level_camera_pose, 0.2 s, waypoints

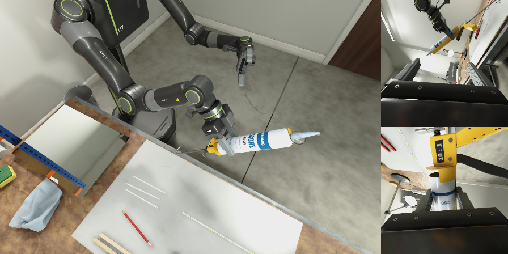R 128 585 300, 53 73 -44, 45 21 87, 50. L 211 592 629, -16 -13 -98, -9 99 -12, 105. Camera 1612, -1 85 53, 100 1 0
R532646325553573456545521587050 L553648407484487402491599488105

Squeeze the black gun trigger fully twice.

R525652320540581457546523586010
